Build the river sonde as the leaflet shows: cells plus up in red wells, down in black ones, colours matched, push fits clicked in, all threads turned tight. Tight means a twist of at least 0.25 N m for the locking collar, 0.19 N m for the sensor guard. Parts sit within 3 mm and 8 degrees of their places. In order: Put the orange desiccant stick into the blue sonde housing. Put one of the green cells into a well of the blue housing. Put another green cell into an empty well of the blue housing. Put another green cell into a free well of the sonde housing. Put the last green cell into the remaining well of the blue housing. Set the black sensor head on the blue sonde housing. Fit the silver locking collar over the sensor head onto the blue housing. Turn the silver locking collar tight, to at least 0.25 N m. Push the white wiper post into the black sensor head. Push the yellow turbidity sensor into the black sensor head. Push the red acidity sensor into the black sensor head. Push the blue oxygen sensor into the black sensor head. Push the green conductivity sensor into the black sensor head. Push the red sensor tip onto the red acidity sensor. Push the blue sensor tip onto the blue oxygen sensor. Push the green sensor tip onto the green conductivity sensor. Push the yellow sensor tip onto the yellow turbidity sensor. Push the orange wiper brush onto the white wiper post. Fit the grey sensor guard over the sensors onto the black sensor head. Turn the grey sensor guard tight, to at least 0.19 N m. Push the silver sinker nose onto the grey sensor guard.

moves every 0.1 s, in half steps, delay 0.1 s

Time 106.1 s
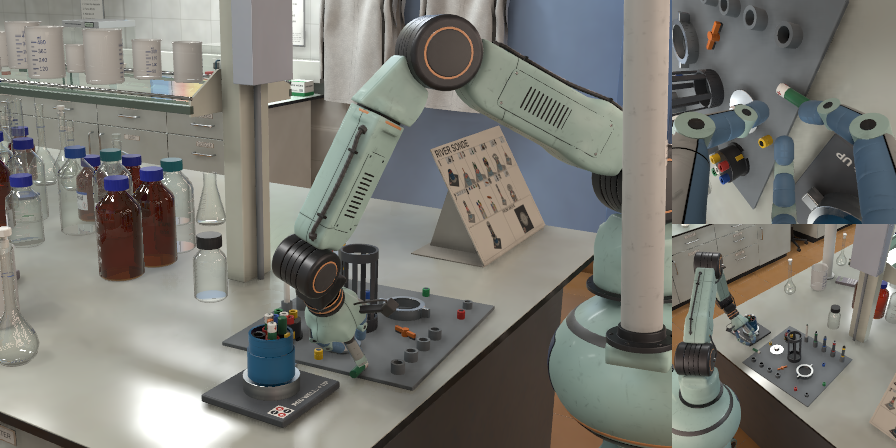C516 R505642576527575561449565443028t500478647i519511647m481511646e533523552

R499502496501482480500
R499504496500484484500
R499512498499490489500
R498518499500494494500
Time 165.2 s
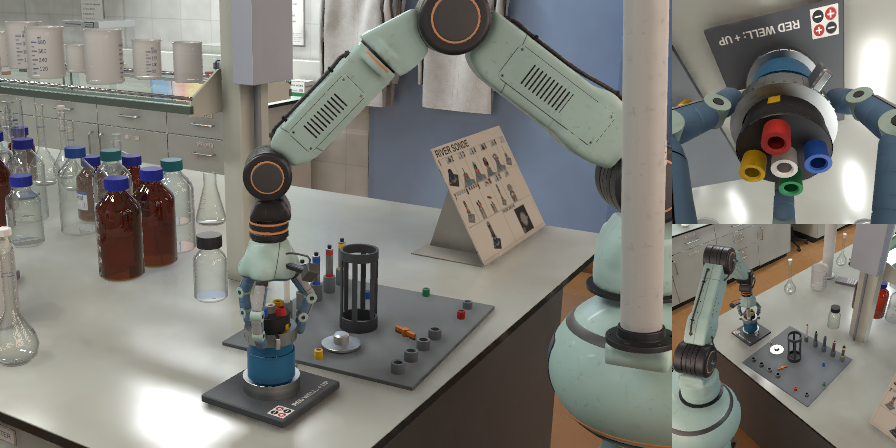C516 R473630565499600500402499481074t500455646i538523646m461522646e539512567

R500500500501606502500
R502500499501608502500
R502500499499606502500
R500500500499608502500
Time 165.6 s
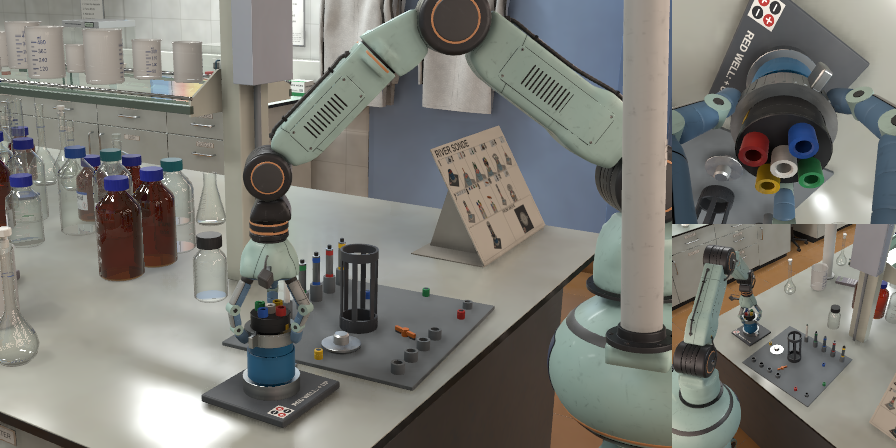C516 R473630565499600500418499557074t500455646i539523646m461523646e539512567

R500500500502608501500
R501500498502608501500
R500500500499608502500
R500500500499608502500
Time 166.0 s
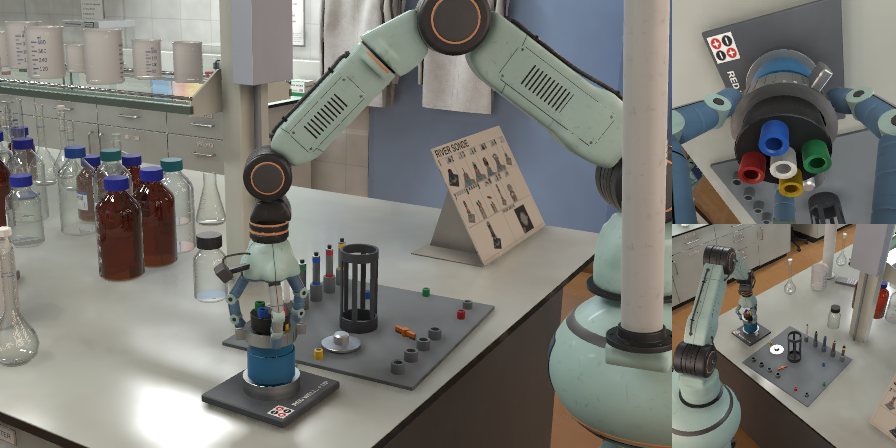C516 R473630565499600501484499599074t500455646i539523647m461523646e539512567

R500500500502608501500
R501500498502608501500
R501500498500608500500
R500500500500606500500
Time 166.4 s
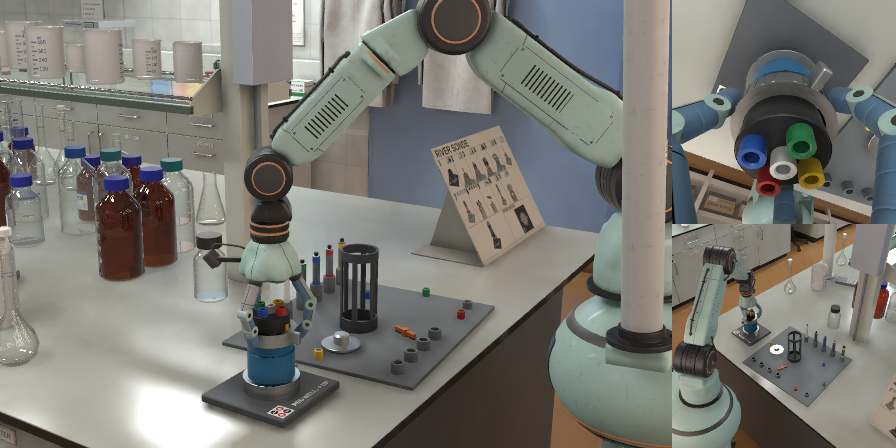C516 R473630565499600501561500579074t500455646i539523647m462523646e539512567

R500500500502600501500m518486495
R500500500502562501500
R500500500500522500500
hold
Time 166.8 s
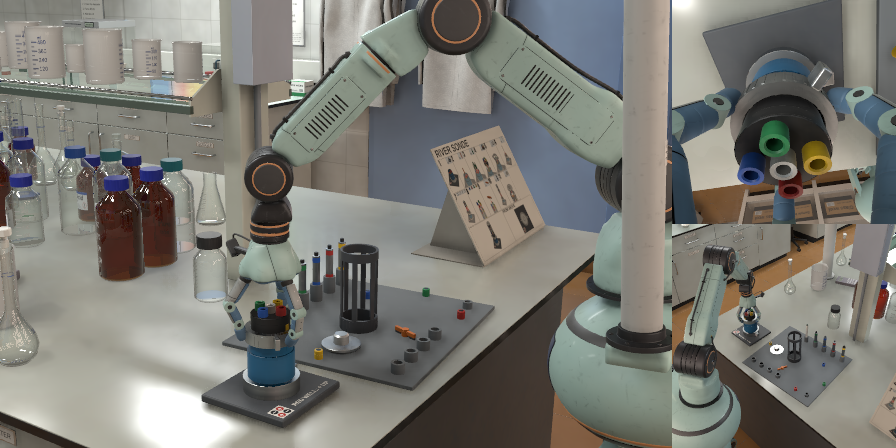C516 R473630565499600501597501525074t500455646i539522647m462522646e539512567

hold
R500498500t500508499i490494498m510493498
R500492500t500501500i500500501m501500500
R500472500t500498500i502501500m498501500
R500454500500492500500t500496500i503502500m497502500
